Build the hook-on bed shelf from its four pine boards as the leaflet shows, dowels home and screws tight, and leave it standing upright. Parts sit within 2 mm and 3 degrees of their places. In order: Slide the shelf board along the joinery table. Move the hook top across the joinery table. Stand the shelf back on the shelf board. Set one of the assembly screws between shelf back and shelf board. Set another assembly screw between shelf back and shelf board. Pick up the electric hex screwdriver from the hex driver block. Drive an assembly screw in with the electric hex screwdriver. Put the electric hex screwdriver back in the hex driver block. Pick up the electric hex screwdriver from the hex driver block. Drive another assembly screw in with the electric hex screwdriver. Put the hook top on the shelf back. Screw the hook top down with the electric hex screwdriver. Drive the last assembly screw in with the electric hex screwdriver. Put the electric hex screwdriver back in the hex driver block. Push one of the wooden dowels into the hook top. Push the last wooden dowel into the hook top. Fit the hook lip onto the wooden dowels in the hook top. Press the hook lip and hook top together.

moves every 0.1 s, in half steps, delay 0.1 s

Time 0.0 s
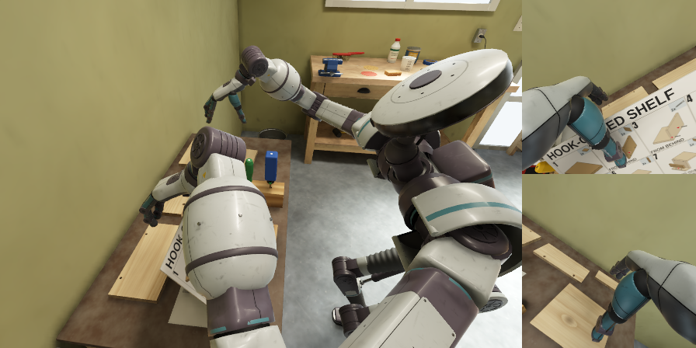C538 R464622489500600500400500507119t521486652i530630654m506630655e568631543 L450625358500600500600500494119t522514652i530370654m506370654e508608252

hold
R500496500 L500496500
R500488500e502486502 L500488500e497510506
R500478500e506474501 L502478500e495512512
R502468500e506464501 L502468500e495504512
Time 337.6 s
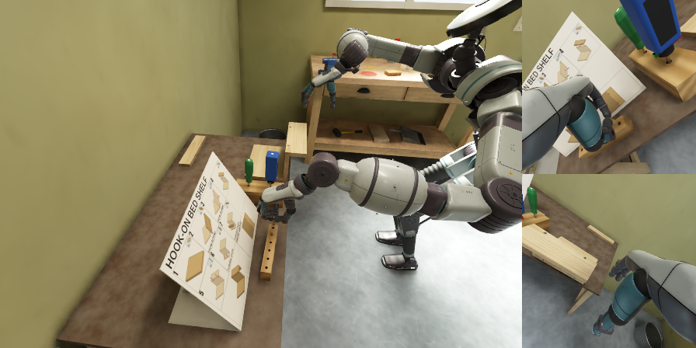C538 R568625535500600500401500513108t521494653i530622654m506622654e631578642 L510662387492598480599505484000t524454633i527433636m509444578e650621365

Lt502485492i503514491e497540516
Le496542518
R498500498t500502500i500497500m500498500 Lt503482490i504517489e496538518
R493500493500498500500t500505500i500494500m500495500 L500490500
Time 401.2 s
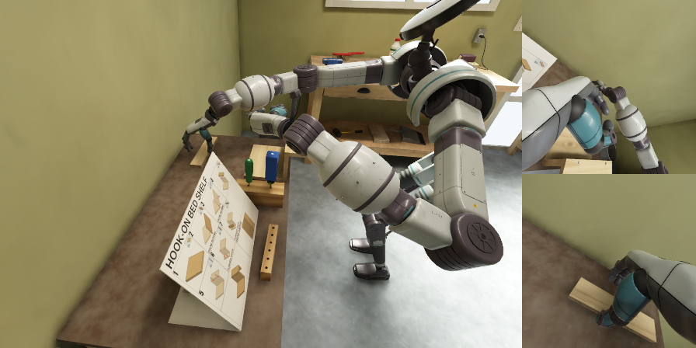C538 R428669505500600500401500516075t522510653i530606655m506606655e553603561 L506593450515510598594469489004t524459633i527424635m509446593e615624340

R502528498
R502532498
R500532498
R500526500
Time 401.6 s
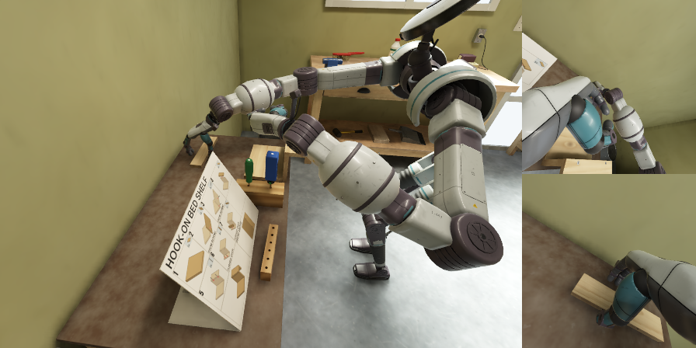C538 R428675505500600500401500516075t522510653i530606655m506606655e554607559 L506593450515510598594469489004t524459633i527424635m509446593e615624340

R500520500
R500514500
R500508500
R500504500
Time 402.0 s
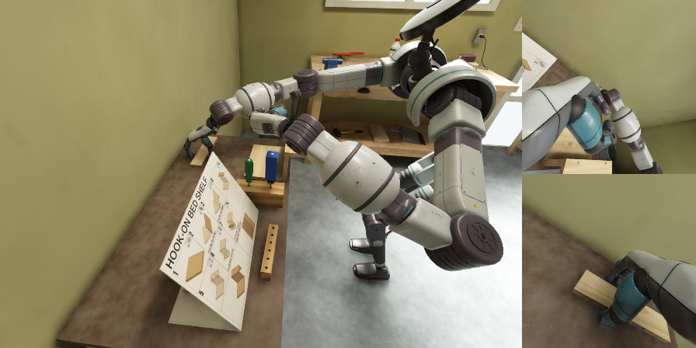C538 R428678505500600500401500516075t522510653i530606655m506606654e554608559 L506593450515510598594469489004t524459633i527424635m509446593e615624340

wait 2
Rt500503500i500497500m500496500
Rt500504500i500495500m500495500
hold
Rt500504500i500495500m500495500
Rt500504500i500495500m500495500
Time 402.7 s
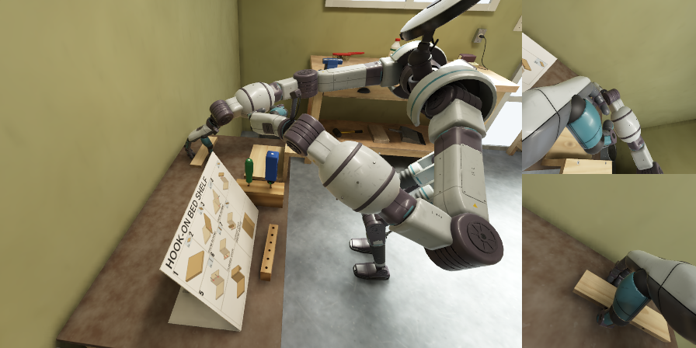C538 R428678505500600500401500515070t521512653i530602655m506602654e554609558 L506593450515510598594469489004t524459633i527424635m509446593e615624340

Rt500504500i500495500m500495500
Rt500505500i500495500m500495500
Ri500495500m500495500
Rt500505500i500495500m500495500
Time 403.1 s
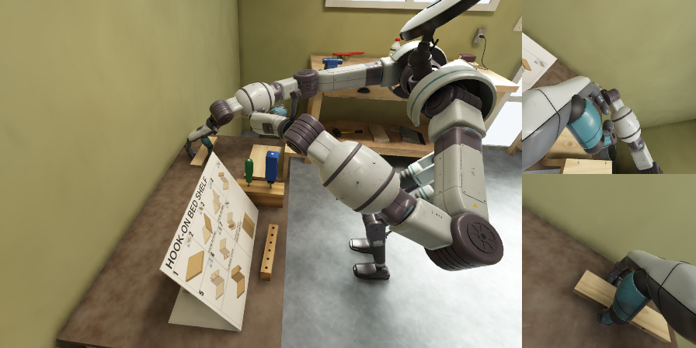C538 R428678505500600500401500515062t521514653i530597655m506597654e554608558 L506593450515510598594469489004t524459633i527424635m509446593e615624340

Rt500505500i500495500m500495500
Rt500505500i500495500m500501500
Rt500505500i500495500
R500506502t500501500i500494500
